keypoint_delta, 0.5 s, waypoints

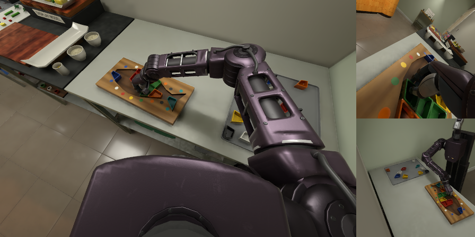R -172 472 356, -2 100 0, -91 -2 42, 3, tips 12 31 105, 20 47 105, 5 47 105, -9 36 47, -18 35 43. Base. Camera 507, 0 91 41, 100 0 0

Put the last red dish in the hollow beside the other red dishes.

R500496500511500495491499504t500495500i500506500m500507500r500498505l500498507 B500500500
